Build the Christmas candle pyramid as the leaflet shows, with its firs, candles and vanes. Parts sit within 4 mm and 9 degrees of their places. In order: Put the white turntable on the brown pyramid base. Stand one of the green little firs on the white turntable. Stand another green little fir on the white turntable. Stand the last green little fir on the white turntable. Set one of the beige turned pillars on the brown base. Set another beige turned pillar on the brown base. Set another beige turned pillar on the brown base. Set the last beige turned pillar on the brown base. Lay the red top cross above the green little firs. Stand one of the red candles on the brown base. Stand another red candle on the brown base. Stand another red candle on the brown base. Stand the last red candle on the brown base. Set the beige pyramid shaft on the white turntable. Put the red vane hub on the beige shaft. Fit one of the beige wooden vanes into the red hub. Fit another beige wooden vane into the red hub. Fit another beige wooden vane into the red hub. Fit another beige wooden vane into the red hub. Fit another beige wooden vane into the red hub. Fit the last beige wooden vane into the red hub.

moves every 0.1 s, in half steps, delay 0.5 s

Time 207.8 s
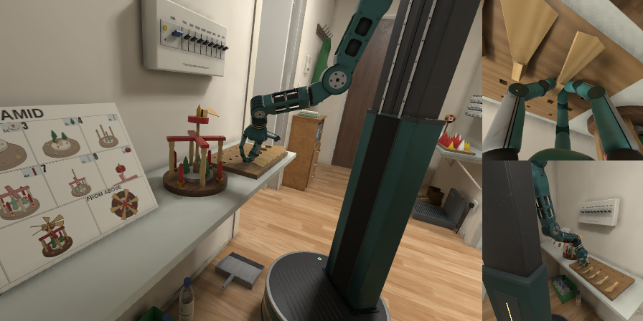C519 R514576488478597512453500412011t500478653i509505653m494504653e577492454

R499448498500498500500
R498434494499496498500
R495416485499492498500
R489400474499484498500
R485396461501476497500
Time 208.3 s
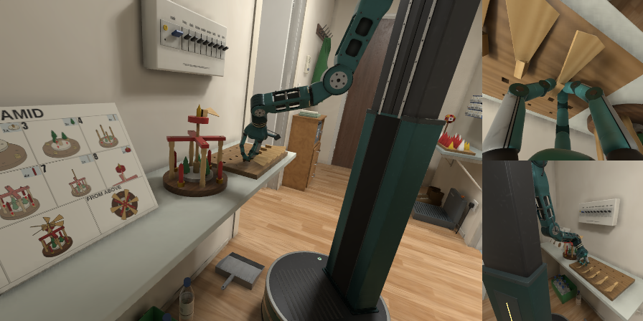C519 R514573488478597512453500412007t500479653i507504652m495503653e578492454

R480400450501470497500
R478404440501464497500
R476408434501460497500
R474410431503458497500
R473412429504456498500
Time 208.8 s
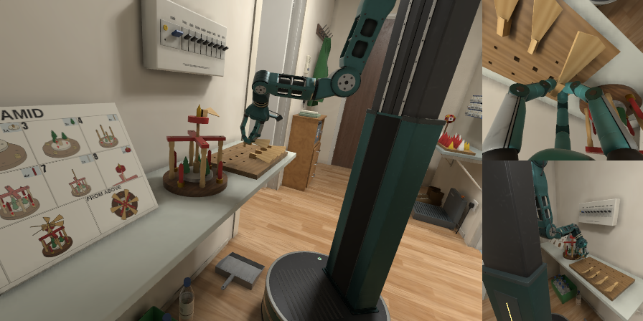C519 R512552484478597510461500408006t500479652i507504652m495503653e583493453

R473414427502456499500
R472418425502458499500
R474432426499464498500
R477452432497472499500
R483492446495486498500
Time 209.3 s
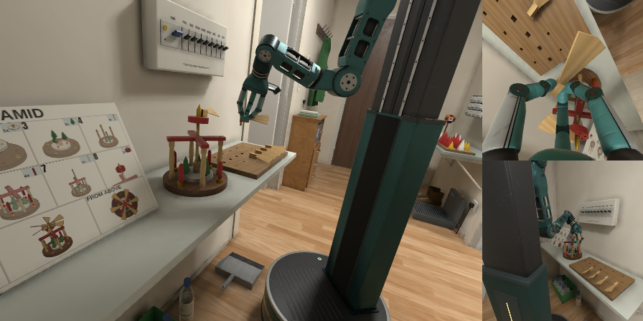C519 R507528467478597504493503400006t500479652i507504652m495503653e582493450

R490528461494496496500
R496550480
R499550492497502499500
R502534499
hold
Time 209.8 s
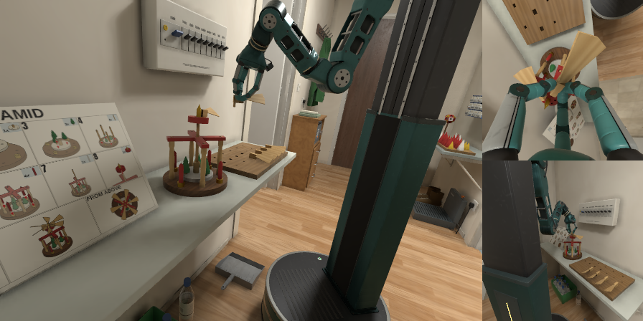C519 R500511449478598498525504403006t500480652i506504652m495503653e572490446

hold
hold
R479492496496502502500
R457484490494504502500
R442482488494504502500
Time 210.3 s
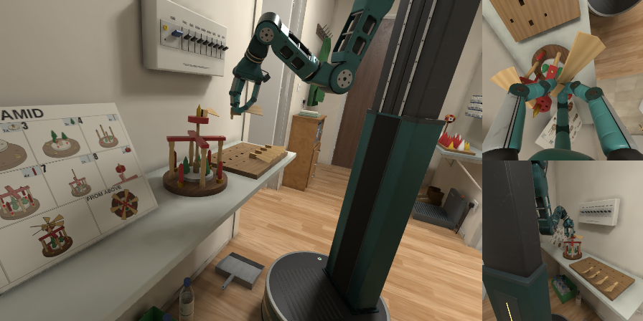C519 R499521445480598496524501403006t500480652i506504652m495503653e574491445

R438488488495504504500
R441492489495504504500
R447496488495504504500
R458502490496504502500
R469508494496504502500
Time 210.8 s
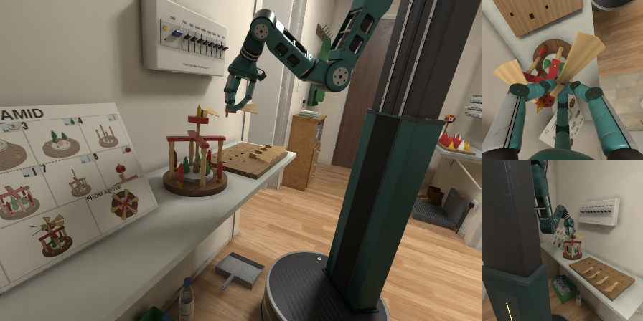C519 R495519444479598494523499403006t500480652i506504652m495503653e570489444

R483514496
R495516498
R501516497
R502514499
R502508499
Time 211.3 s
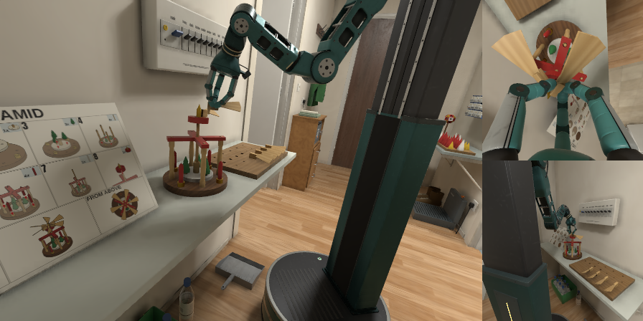C519 R480518441476597490519495402006t500480652i506504652m495503653e558485442

hold
hold
hold
hold
R500500500
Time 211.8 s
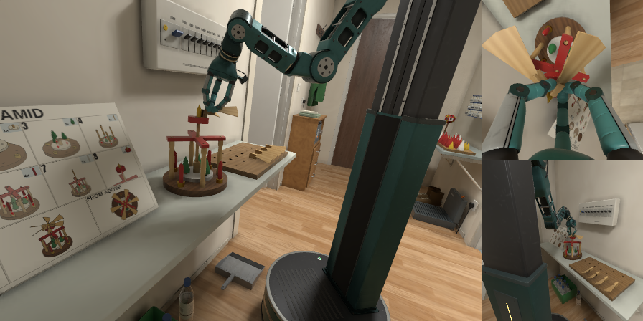C519 R479522440476596490519494402006t500480652i506504652m495503653e557484442

R499504503500492500500
R497512508499478498500
R497514512499464498500
R494506516502454499500
R493500518503448501500
R493498518503442501500
R492500517504440500500
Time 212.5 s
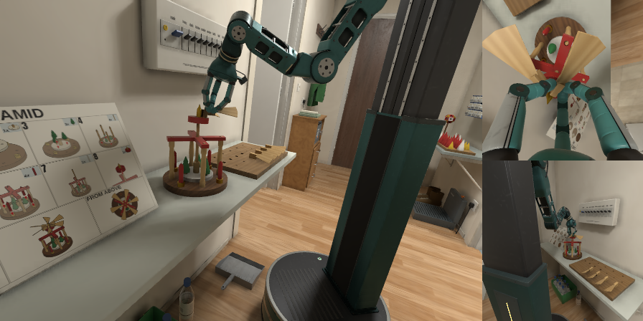C519 R478522440476597489523494403006t500480652i506504652m495503653e558484442

R487500515505440502500
R486500513503442503500
R486498513503444503500
R488498512503450503500
R489500509503458503500
